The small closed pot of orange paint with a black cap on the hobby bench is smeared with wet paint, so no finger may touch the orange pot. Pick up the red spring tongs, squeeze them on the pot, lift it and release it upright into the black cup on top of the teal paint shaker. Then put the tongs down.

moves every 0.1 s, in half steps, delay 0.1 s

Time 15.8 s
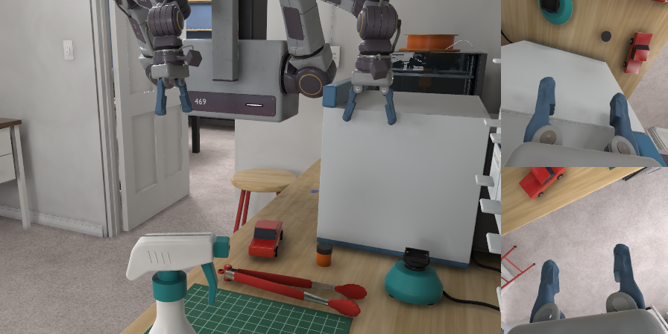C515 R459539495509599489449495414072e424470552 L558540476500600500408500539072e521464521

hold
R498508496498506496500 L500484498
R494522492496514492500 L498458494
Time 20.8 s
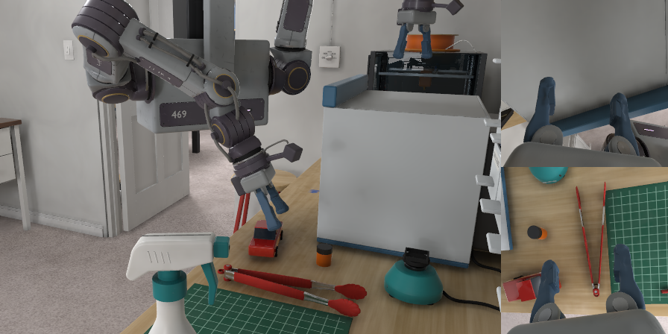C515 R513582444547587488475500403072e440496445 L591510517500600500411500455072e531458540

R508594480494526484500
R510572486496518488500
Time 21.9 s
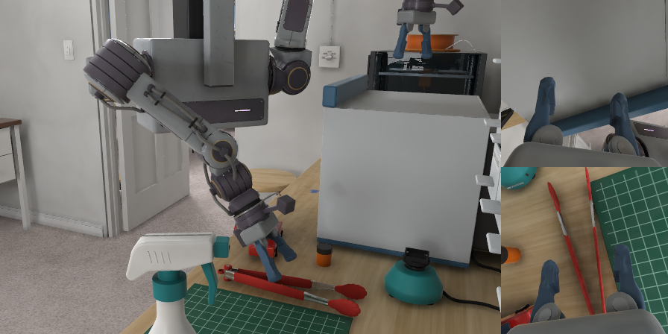C515 R516603439553582478461500408070e445515441 L591510517500600500411500455072e531458540

R502540500
R500522500
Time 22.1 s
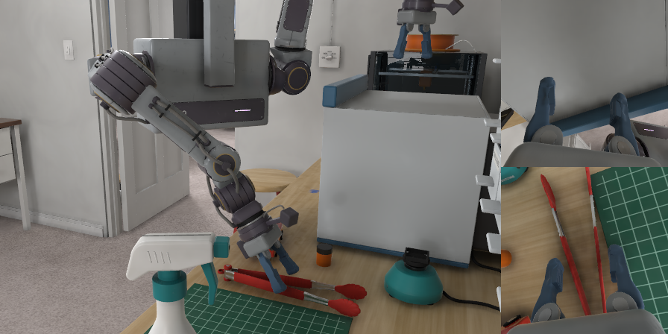C515 R517608439553582478461500408055e447519441 L591510517500600500411500455072e531458540

hold
hold
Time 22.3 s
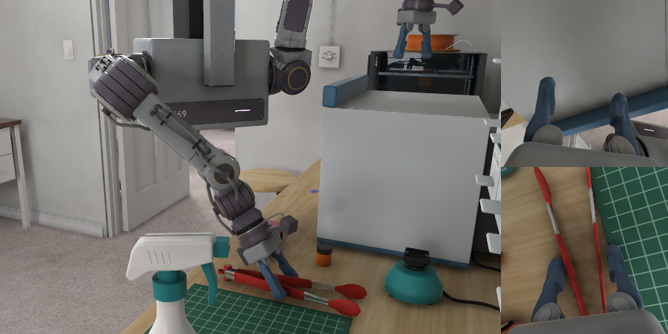C515 R517611439553582478461500408055e447521442 L591510517500600500411500455072e531458540

hold
R500500500500500500480
hold
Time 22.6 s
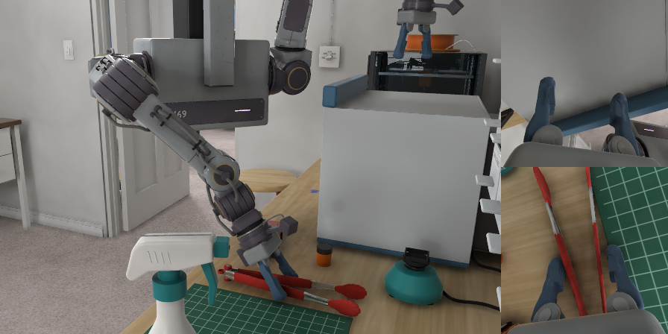C515 R517611439553582478461500408055e447522442 L591510517500600500411500455072e531458540

hold
hold
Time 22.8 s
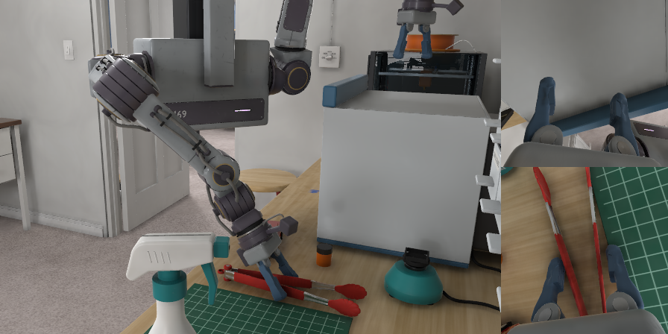C515 R517611439553582478461500408052e447522442 L591510517500600500411500455072e531458540

hold
hold
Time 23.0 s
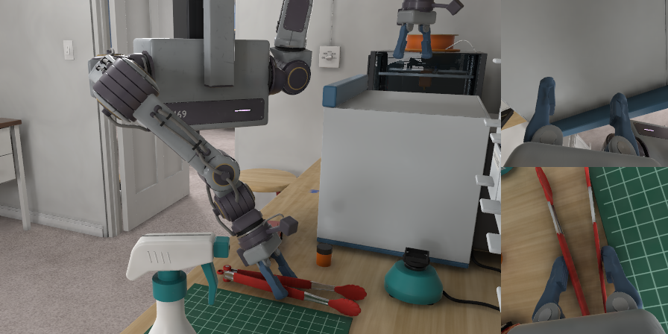C515 R517611439553582478461500408038e447522442 L591510517500600500411500455072e531458540

R500500500500500500497
hold
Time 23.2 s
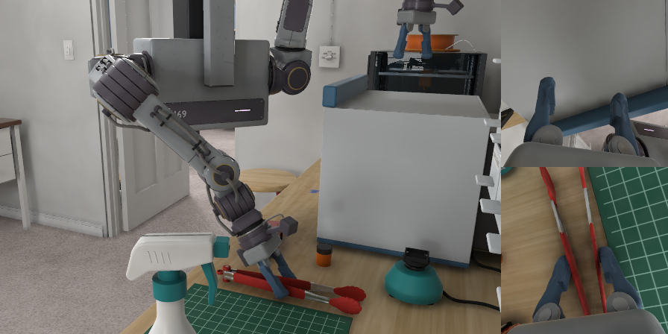C515 R517611439553582478461500408034e447522442 L591510517500600500411500455072e531458540

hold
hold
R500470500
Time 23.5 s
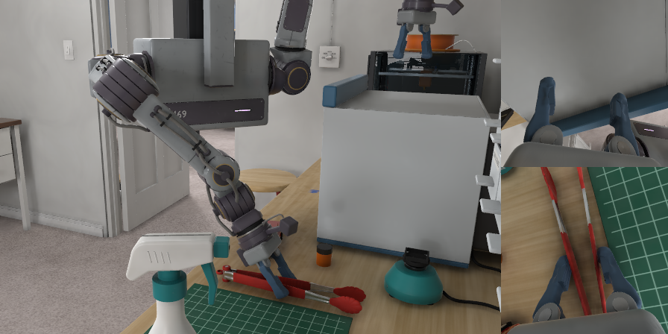C515 R517611439553582478461500408033e447522442 L591510517500600500411500455072e531458540

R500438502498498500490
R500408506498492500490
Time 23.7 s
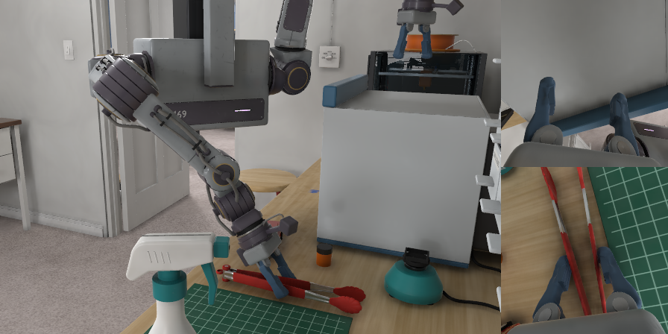C515 R517610439553582478461500408033e447521442 L591510517500600500411500455072e531458540

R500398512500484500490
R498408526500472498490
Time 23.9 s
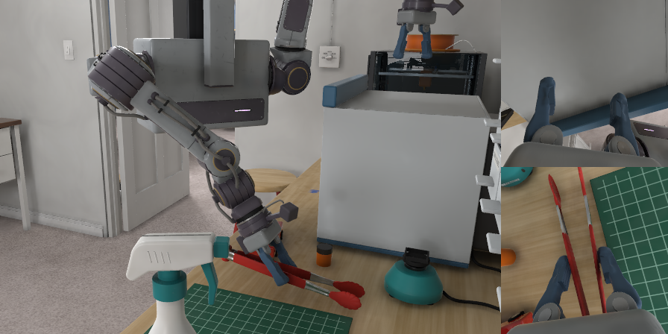C515 R517603439553582478462500408034e445515441 L591510517500600500411500455072e531458540

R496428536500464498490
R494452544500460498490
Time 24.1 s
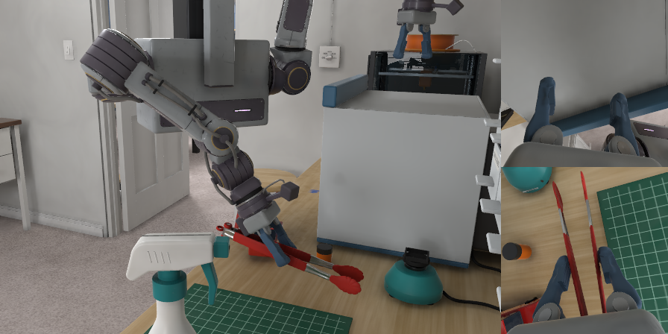C515 R517594441555582482468500405034e442509441 L591510517500600500411500455072e531458540

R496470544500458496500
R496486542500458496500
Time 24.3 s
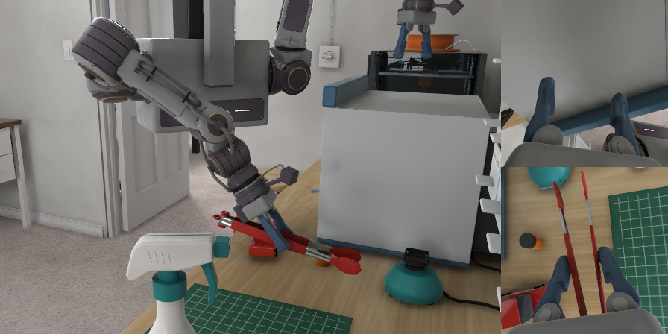C515 R516589445557581488480500402034e440505441 L591510517500600500411500455072e531458540

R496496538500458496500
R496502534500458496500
